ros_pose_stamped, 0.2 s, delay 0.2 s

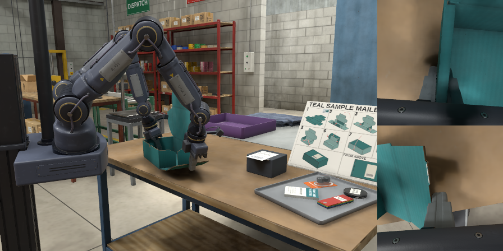R 458 -251 61, -1 33 -95, 3 -94 -33, 0. L 452 151 24, 31 -1 -95, 3 -100 3, 9. Base. Camera 22 -1326 443, 36 91 -19, 93 -37 -2
right_pose: {position: {x: 0.4578, y: -0.2510, z: 0.0606}, orientation: {x: -0.986, y: -0.013, z: 0.002, w: 0.165}}
right_gripper: {position: 0.0000}
left_pose: {position: {x: 0.4522, y: 0.1511, z: 0.0242}, orientation: {x: 0.988, y: 0.018, z: 0.155, w: 0.010}}
left_gripper: {position: 0.0091}
base: {forward: 0.0000, left: 0.0000, turn_left: 0.000}

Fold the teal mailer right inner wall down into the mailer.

right_pose: {position: {x: 0.4571, y: -0.2282, z: 0.0916}, orientation: {x: -0.991, y: -0.014, z: 0.001, w: 0.133}}
right_gripper: {position: 0.0150}
left_pose: {position: {x: 0.4520, y: 0.1499, z: 0.0238}, orientation: {x: 0.987, y: 0.015, z: 0.158, w: -0.002}}
left_gripper: {position: 0.0004}
base: {forward: 0.0002, left: 0.0000, turn_left: 0.000}
